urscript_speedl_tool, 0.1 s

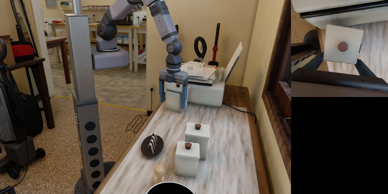R 134 449 965, 2 100 3, 81 0 -59, 108. Camera 1232, 0 40 92, 100 0 0

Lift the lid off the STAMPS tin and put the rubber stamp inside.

speedl(in_tool([0.095, -0.007, -0.137, -0.04, -0.10, 0.00]), a=5)
rq_move(39)
